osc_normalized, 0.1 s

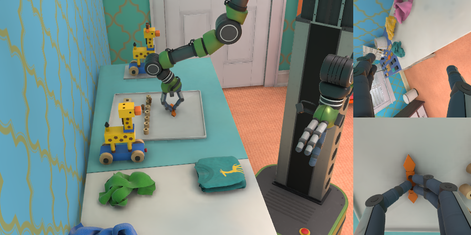R 268 -516 25, 0 0 -100, 71 -71 0, 1, tips 0 -9 143, 12 9 144, -12 9 145. L 600 221 317, 75 0 -66, -66 0 -75, 126, tips 0 75 145, 12 -74 147, -12 -74 147. Base. Camera 1478 479 1029, -65 -52 -56, -61 79 -4

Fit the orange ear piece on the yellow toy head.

[0.004, -0.002, 0.059, -0.034, -0.027, 0.037, 1.00, 0.000, 0.006, -0.006, 0.000, -0.006, 0.000, 0.000, -0.006, -0.006, 0.001, -0.002, 0.000, 0.000, 0.000, 0.000, -1.00, 0.000, 0.000, 0.000, 0.000, 0.000, 0.000, 0.000, 0.000, 0.000, 0.000, 0.000, 0.000]
